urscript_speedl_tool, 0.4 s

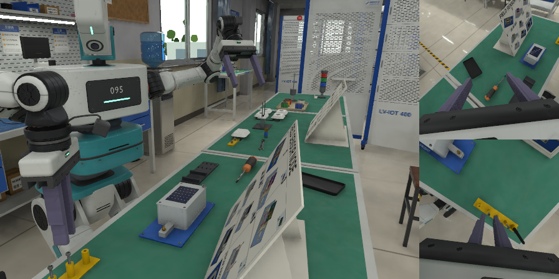R -263 328 485, 1 100 -1, 8 -1 -100, 22. L 134 116 1057, 26 76 -59, -91 0 -41, 94. Base. Camera 427, 0 29 96, 100 -1 0

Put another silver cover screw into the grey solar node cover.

speedl(in_tool([0.000, 0.000, 0.051, 0.00, 0.00, 0.00]), a=5) # right
rq_move(212) # right
speedl(in_tool([0.000, 0.000, 0.000, 0.00, 0.00, 0.00]), a=5) # left
rq_move(67) # left
set_base([0.000, 0.000, 0.000])
